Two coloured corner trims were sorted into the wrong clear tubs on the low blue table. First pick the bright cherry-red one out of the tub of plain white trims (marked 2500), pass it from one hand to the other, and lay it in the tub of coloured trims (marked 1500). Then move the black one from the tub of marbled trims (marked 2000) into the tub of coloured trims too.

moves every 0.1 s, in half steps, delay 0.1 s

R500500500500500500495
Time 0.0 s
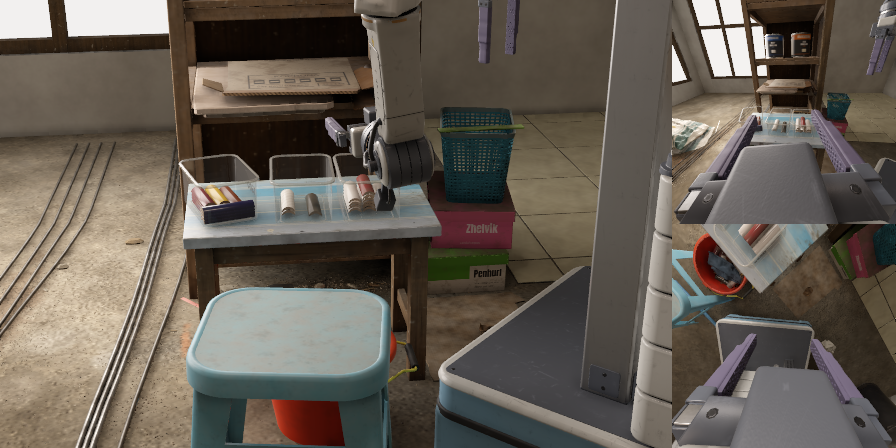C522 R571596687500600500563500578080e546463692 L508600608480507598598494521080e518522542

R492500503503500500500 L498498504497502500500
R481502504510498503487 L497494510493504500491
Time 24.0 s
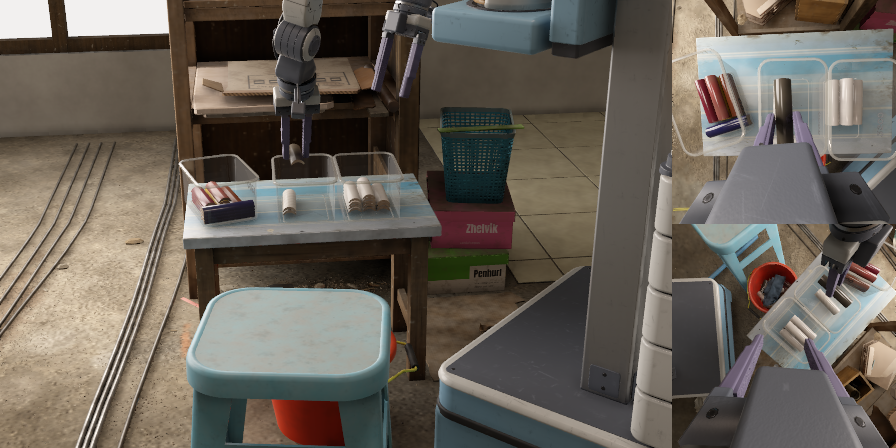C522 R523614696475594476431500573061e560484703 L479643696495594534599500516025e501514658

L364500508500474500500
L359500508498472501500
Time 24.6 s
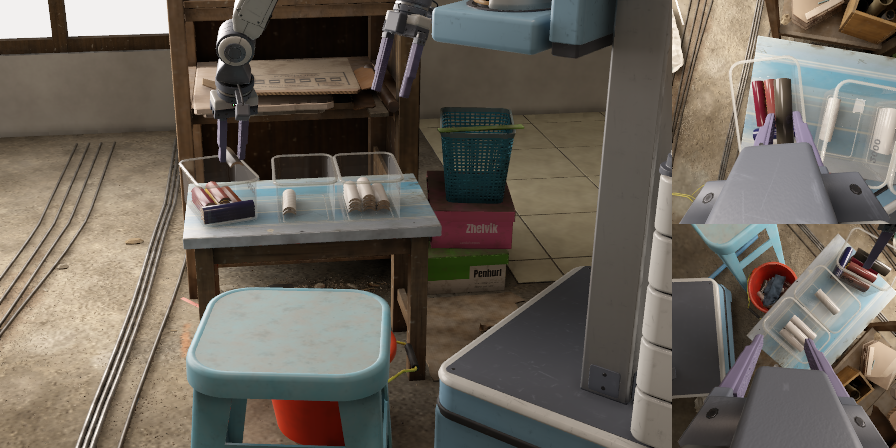C522 R523614696475594476431500573061e560484703 L446646698488594532593499536025e494528652

L470568510
L484568509
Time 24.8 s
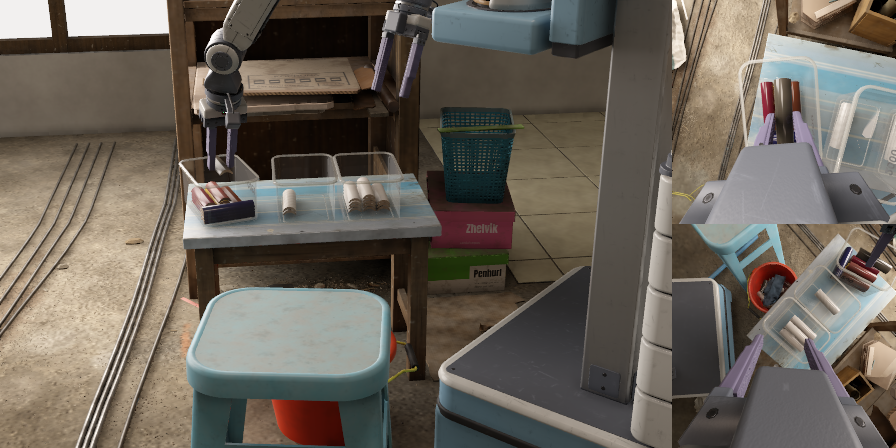C522 R523614696475594476431500573061e560484703 L443649698487594531592500538025e493536651

L493558508
L496546505
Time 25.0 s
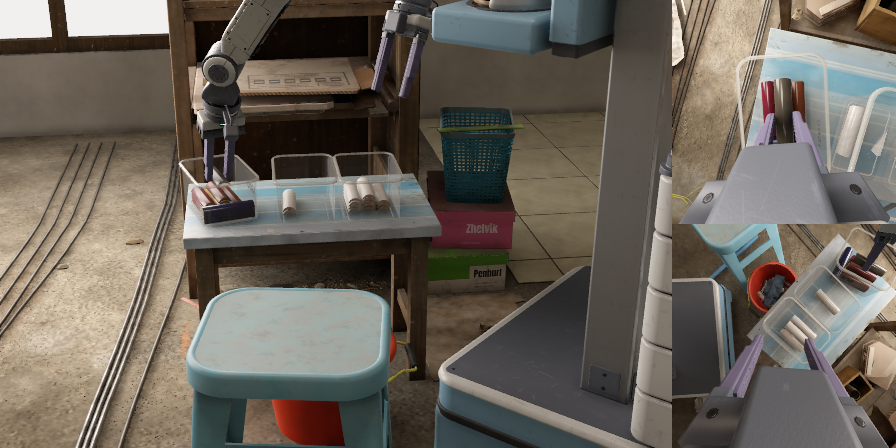C522 R523614696475594476431500573061e560484703 L441655699487594531592500540025e494544651

L500532503
L500522503
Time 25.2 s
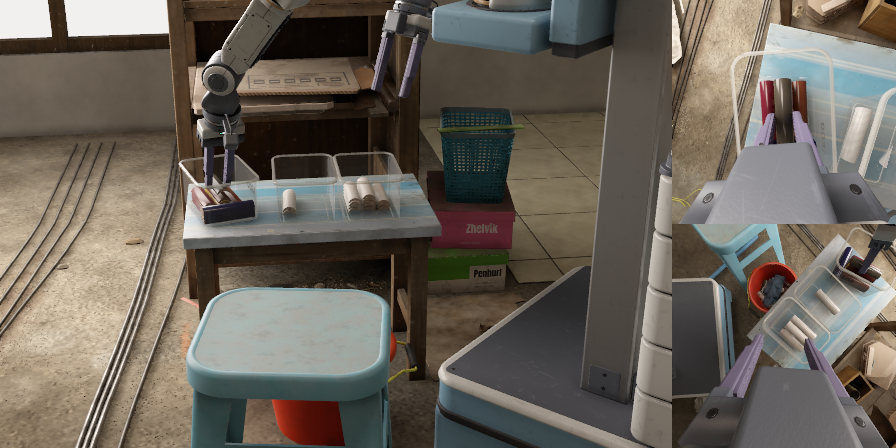C522 R523614696475594476431500573061e560484703 L441660700486594531592500540025e495549650

hold
hold
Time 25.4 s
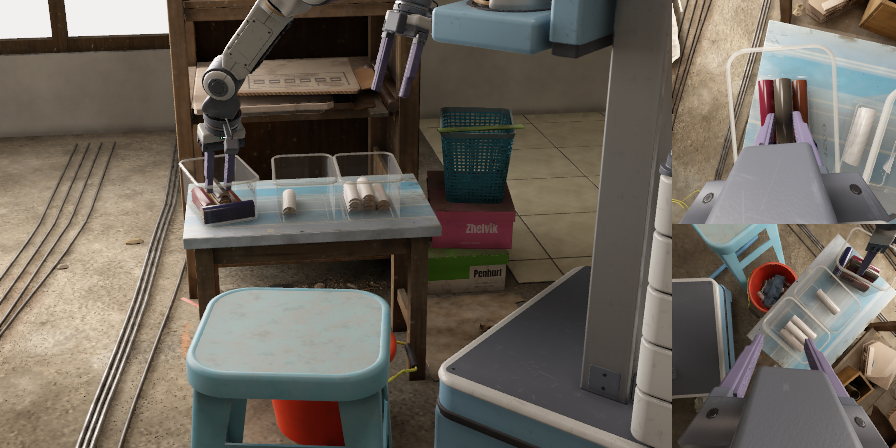C522 R523614696475594476431500573061e560484703 L441661700486594531592500540025e495552650

hold
hold
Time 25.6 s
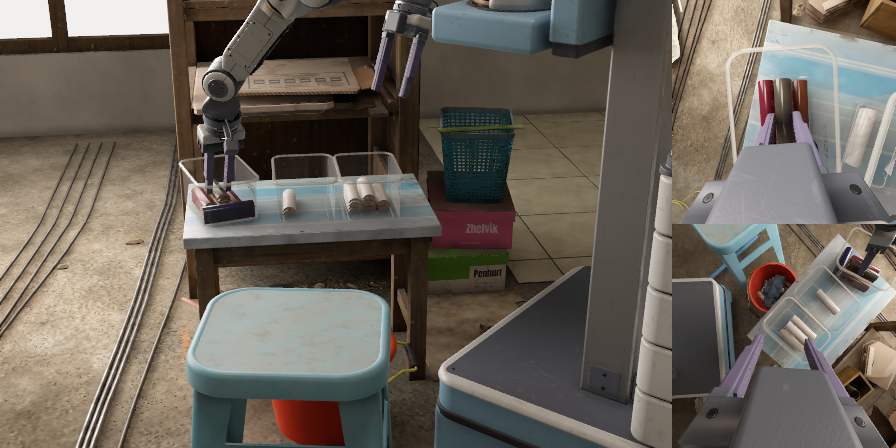C522 R523614696475594476431500573061e560484703 L441662700486594531592500540025e496553650

L500500500500500500510
L500500500500500500506
hold
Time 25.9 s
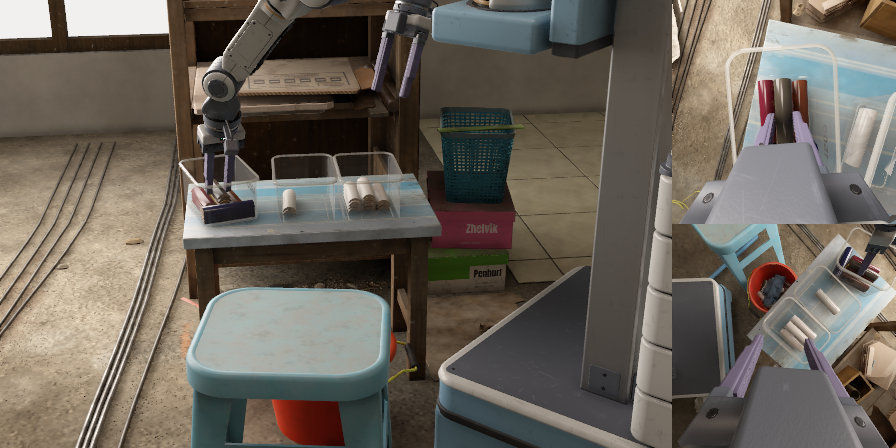C522 R523614696475594476431500573061e560484703 L441662700486594531592500540030e496553650

hold
L500498500
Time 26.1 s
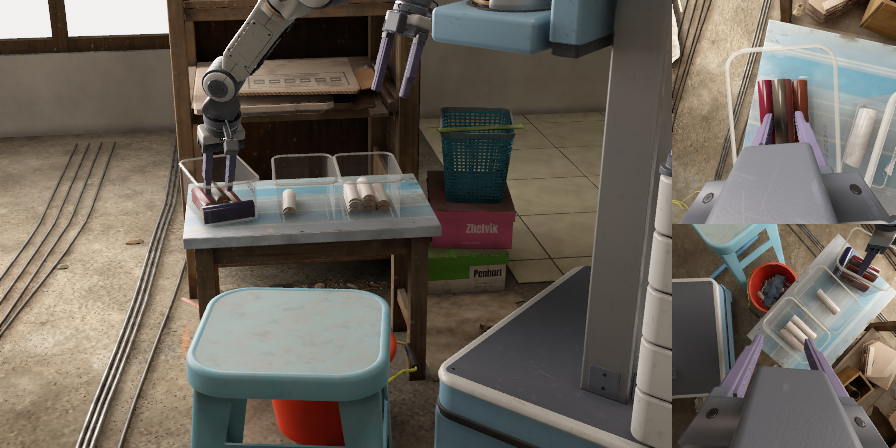C522 R523614696475594476431500573061e560484703 L441662700486594531592500540032e496554650

L502488499
L503472498
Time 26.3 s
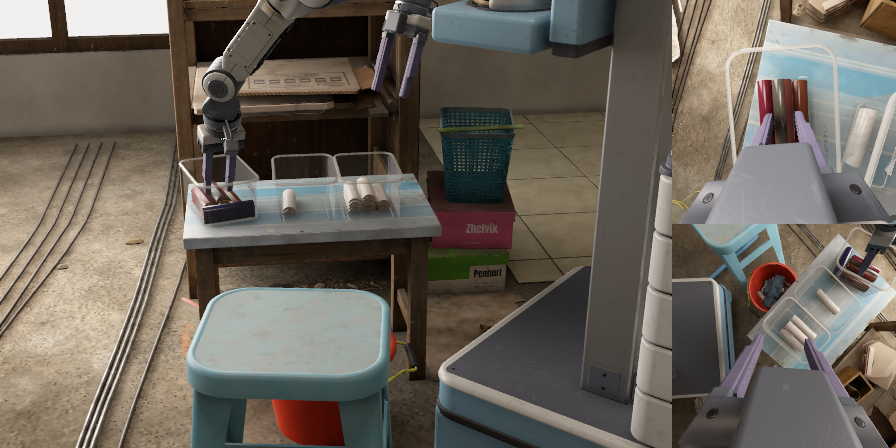C522 R523614696475594476431500573061e560484703 L441662700486594531592500540031e496554650

L502444493
L504416489500500500508
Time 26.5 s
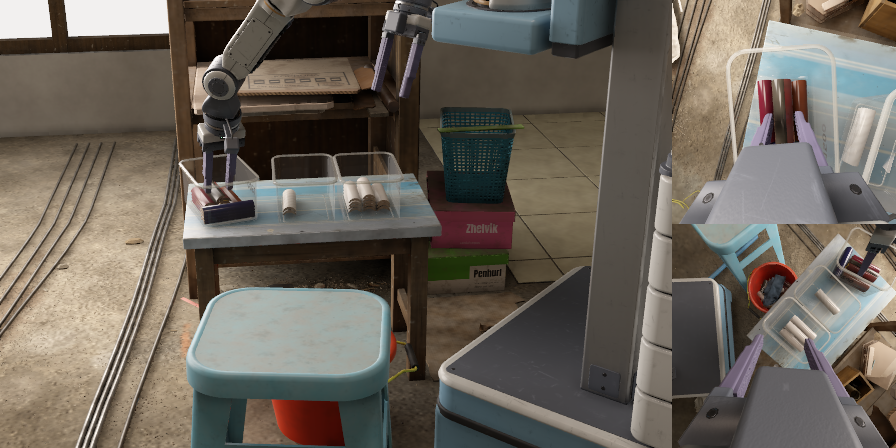C522 R523614696475594476431500573061e560484703 L441660700486594531592500540031e495551650

L505390484
L509374478500500500514
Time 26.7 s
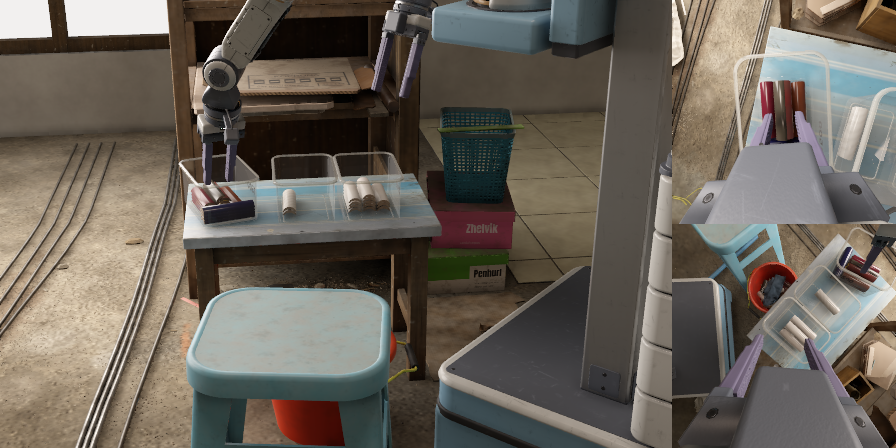C522 R523614696475594476431500573061e560484703 L441657699486594531592500540032e494543651

L511372474
L513382473499500498506
